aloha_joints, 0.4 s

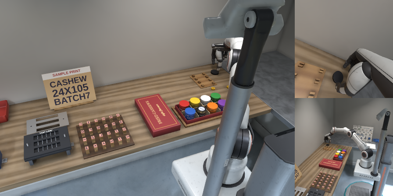R joints 35 54 50 5 49 -43, 782 -424 64, -1 0 -100, 97 -25 -1, 43, tips 21 22 176, 21 111 178, 8 62 106, -14 57 93, -31 55 84. Torso joints 443. Camera -435 537 914, 74 -29 -61, -35 -93 1
[0.610, 0.945, 0.871, 0.088, 0.862, -0.758, 0.32, 0.021, 0.022, 0.176, 0.021, 0.111, 0.178, 0.008, 0.062, 0.106, -0.014, 0.057, 0.093, -0.031, 0.055, 0.084, 0.443]

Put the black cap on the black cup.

[0.611, 0.958, 0.895, 0.117, 0.806, -0.759, 0.32, 0.021, 0.022, 0.176, 0.021, 0.111, 0.178, 0.008, 0.062, 0.106, -0.014, 0.057, 0.094, -0.030, 0.055, 0.084, 0.443]
